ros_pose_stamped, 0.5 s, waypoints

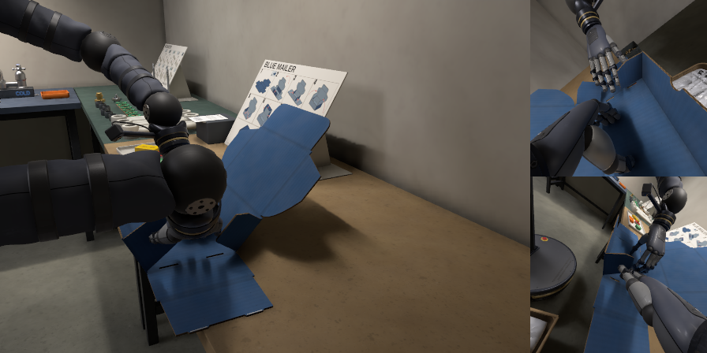R 378 -390 823, 0 0 -100, 25 97 0, 30, tips 56 104 75, 24 144 97, 4 154 102, -18 145 97, -40 123 85. L 434 -194 817, 0 -1 -100, -12 99 -1, 70, tips 15 -5 124, 21 -90 126, 4 -89 125, -12 -92 122, -27 -92 108. Base. Camera 248 -892 1170, 43 84 -34, 89 -45 1
right_pose: {position: {x: 0.3777, y: -0.3903, z: 0.8232}, orientation: {x: 0.128, y: 0.992, z: 0.002, w: 0.001}}
right_gripper: {position: 0.0298}
right_thumb: {thumb_x: 0.0556, thumb_y: 0.1039, thumb_z: 0.0746}
right_index: {index_x: 0.0239, index_y: 0.1436, index_z: 0.0970}
right_middle: {middle_x: 0.0043, middle_y: 0.1537, middle_z: 0.1020}
right_ring: {ring_x: -0.0178, ring_y: 0.1447, ring_z: 0.0974}
right_little: {little_x: -0.0398, little_y: 0.1226, little_z: 0.0852}
left_pose: {position: {x: 0.4339, y: -0.1936, z: 0.8168}, orientation: {x: -0.061, y: 0.998, z: -0.003, w: 0.001}}
left_gripper: {position: 0.0697}
left_thumb: {thumb_x: 0.0145, thumb_y: -0.0049, thumb_z: 0.1240}
left_index: {index_x: 0.0206, index_y: -0.0897, index_z: 0.1256}
left_middle: {middle_x: 0.0040, middle_y: -0.0895, middle_z: 0.1248}
left_ring: {ring_x: -0.0124, ring_y: -0.0917, ring_z: 0.1218}
left_little: {little_x: -0.0275, little_y: -0.0924, little_z: 0.1078}
base: {forward: 0.0000, left: 0.0000, turn_left: 0.000}

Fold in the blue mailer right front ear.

right_pose: {position: {x: 0.3280, y: -0.4533, z: 0.8181}, orientation: {x: 0.264, y: 0.962, z: 0.065, w: 0.019}}
right_gripper: {position: 0.0284}
right_thumb: {thumb_x: 0.0562, thumb_y: 0.1036, thumb_z: 0.0748}
right_index: {index_x: 0.0294, index_y: 0.1436, index_z: 0.0953}
right_middle: {middle_x: 0.0042, middle_y: 0.1536, middle_z: 0.1021}
left_pose: {position: {x: 0.4343, y: -0.1908, z: 0.8088}, orientation: {x: -0.063, y: 0.998, z: 0.001, w: 0.000}}
left_gripper: {position: 0.0701}
left_thumb: {thumb_x: 0.0150, thumb_y: -0.0047, thumb_z: 0.1242}
left_index: {index_x: 0.0206, index_y: -0.0892, index_z: 0.1248}
left_middle: {middle_x: 0.0037, middle_y: -0.0907, middle_z: 0.1255}
left_ring: {ring_x: -0.0125, ring_y: -0.0915, ring_z: 0.1218}
left_little: {little_x: -0.0276, little_y: -0.0925, little_z: 0.1078}
